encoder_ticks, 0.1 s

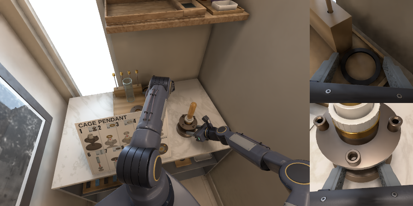R joints -18 90 24 65 4 21 -82, 452 286 767, -8 71 -70, 99 11 0, 50. L joints 40 75 -10 43 -77 56 -61, 439 738 753, -28 76 -58, 94 34 0, 74. Torso joints 531. Base. Head 54 50. Camera 18 64 1540, 38 52 -77, 81 -59 0
1844,3074,2323,2792,2094,2290,1113,50,2498,2906,1934,2536,1172,2685,1359,74,531,0,0,2048,2661,2617

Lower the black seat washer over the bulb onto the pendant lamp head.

1839,3081,2315,2786,2092,2291,1115,50,2498,2907,1935,2534,1173,2686,1357,71,530,0,0,2048,2659,2616
